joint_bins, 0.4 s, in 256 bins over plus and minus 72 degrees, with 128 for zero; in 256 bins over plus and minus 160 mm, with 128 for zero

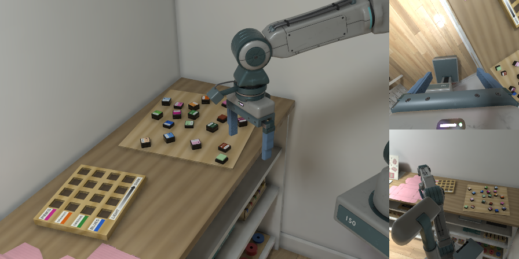R joints 23 5 -2 98 0 77 -25, 441 -179 304, 0 0 -100, 0 -100 0, 110. Torso joints 505. Base. Camera 975 471 877, -43 -72 -54, -84 54 -5

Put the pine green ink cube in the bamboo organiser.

128 128 128 128 128 128 128 255 128 143 128 121
